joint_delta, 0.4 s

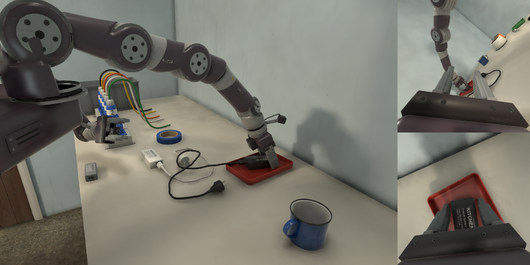R joints 46 101 -8 40 -22 25 -141, 470 -665 26, 17 -40 -90, -92 -39 0, 64. L joints -22 98 18 39 -86 -103 143, 374 -174 161, -40 -89 24, -50 -1 -87, 46. Torso joints 837. Camera -364 -538 465, 91 14 -38, 15 -99 -1

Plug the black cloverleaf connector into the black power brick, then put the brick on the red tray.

R499443519565473474530500 L500500500500500500500500
